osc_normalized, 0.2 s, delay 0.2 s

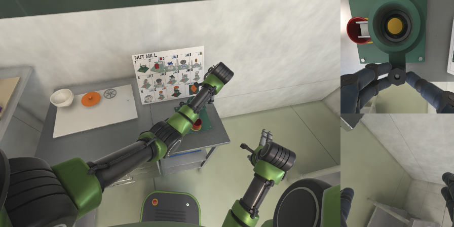R 388 -392 107, 69 -38 -62, 55 -30 78, 126, tips 0 -75 146, 12 74 147, -12 74 147. L 631 -161 133, -7 0 -100, 99 13 -7, 18, tips 0 20 144, 12 -16 146, -12 -15 145. Base. Camera 104 2 778, 54 4 -84, 7 -100 0

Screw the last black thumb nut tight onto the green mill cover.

[0.000, 0.000, 0.000, 0.000, 0.000, 0.000, -1.00, 0.000, 0.000, 0.000, 0.000, 0.000, 0.000, 0.000, 0.000, 0.000, -0.001, 0.003, 0.001, -0.002, 0.002, 0.609, 0.61, 0.000, 0.006, 0.000, 0.000, -0.006, 0.001, 0.000, -0.008, 0.000, 0.000, 0.000, 0.000]
